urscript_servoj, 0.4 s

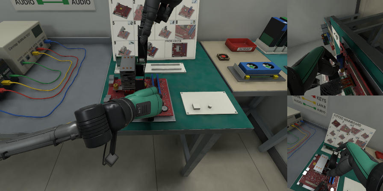R joints 117 36 -80 100 77 -74 73, 576 -10 249, 0 35 -94, 100 1 0, 51, tips 15 0 125, 15 88 126, 6 45 62, -10 43 56, -22 42 51. L joints 63 43 -70 133 13 -53 -19, 496 -21 71, 88 0 -48, 0 100 0, 1, tips 15 -35 124, 16 -56 125, 7 -45 63, -10 -43 56, -22 -41 51. Torso joints 159. Base. Camera 192 -2 400, 69 -2 -72, -2 -100 1
servoj([2.0469, 0.6350, -1.3972, 1.7466, 1.3513, -1.2842, 1.2817]) # right
rq_move(118) # right
set_thumb([0.015, 0.000, 0.125]) # right
set_index([0.015, 0.088, 0.126]) # right
set_middle([0.006, 0.045, 0.062]) # right
set_ring([-0.010, 0.043, 0.056]) # right
set_little([-0.022, 0.042, 0.051]) # right
servoj([1.0914, 0.7495, -1.2156, 2.3203, 0.2260, -0.9234, -0.3297]) # left
rq_move(253) # left
set_thumb([0.015, -0.035, 0.124]) # left
set_index([0.016, -0.056, 0.125]) # left
set_middle([0.007, -0.045, 0.063]) # left
set_ring([-0.010, -0.043, 0.056]) # left
set_little([-0.022, -0.041, 0.051]) # left
set_torso([0.159])
set_base([0.000, 0.000, 0.0000])

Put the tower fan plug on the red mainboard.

servoj([2.0180, 0.6421, -1.4232, 1.7964, 1.2694, -1.2534, 1.3334]) # right
rq_move(159) # right
set_thumb([0.017, 0.037, 0.122]) # right
set_index([0.018, 0.053, 0.120]) # right
set_middle([0.006, 0.044, 0.063]) # right
set_ring([-0.011, 0.042, 0.056]) # right
rq_move(255) # left
set_thumb([0.016, -0.044, 0.122]) # left
set_index([0.017, -0.046, 0.122]) # left
set_middle([0.006, -0.045, 0.063]) # left
set_ring([-0.010, -0.042, 0.056]) # left
set_little([-0.021, -0.041, 0.051]) # left
set_base([0.000, 0.000, 0.0002])
